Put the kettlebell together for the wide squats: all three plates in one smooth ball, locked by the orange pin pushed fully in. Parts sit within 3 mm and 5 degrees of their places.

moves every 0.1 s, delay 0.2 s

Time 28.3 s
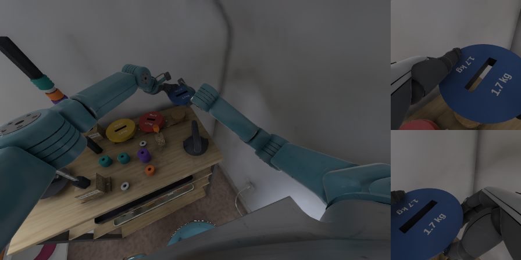C551 R494595371445575536563508578036t510522624i520575626m504572625e562589301 L472596374546589495517485403000t564404579i523420605m504416611e430547284

hold
R498493500
B500501500
B496502499
B488505498
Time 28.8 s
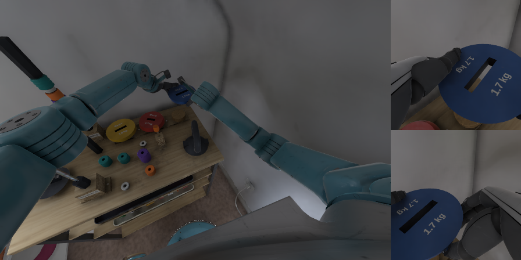C551 R494594371445575536563509577036t510522624i520575626m504572625e562588302 L472596374546589494517485403000t564404579i523420605m504416611e431546284

B480509497
B472513496
B464516495
B458519494
B453521493
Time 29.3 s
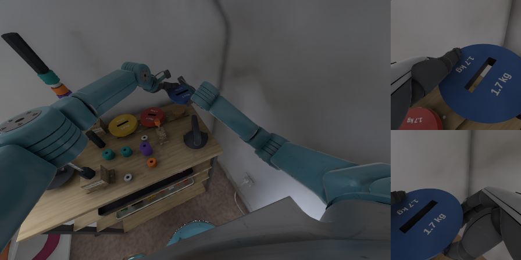C551 R494594371445575536563509577036t510522624i520575626m504572625e562588304 L473596374546589494517484403000t564404579i523420605m504416611e431546286

B448523493
R498493500 B444525492
B441527492
Li501503500 B439528492
B438528491
